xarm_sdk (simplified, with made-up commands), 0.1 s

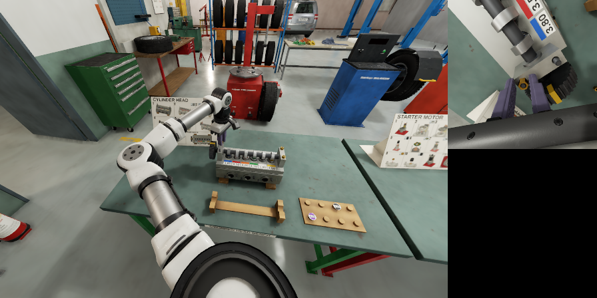R 802 100 990, 1 0 -100, -92 40 -1, 21. Base. Camera 251 12 1472, 71 10 -69, 14 -99 0
arm.set_servo_cartesian([801.5, 100.2, 989.5, -179.7, 0.3, -113.7])
arm.set_gripper_position(165)
base.move(0.0, 0.0, 0.0)

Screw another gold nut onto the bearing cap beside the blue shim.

arm.set_servo_cartesian([801.6, 99.8, 989.9, -179.9, 0.2, -83.8])
arm.set_gripper_position(160)
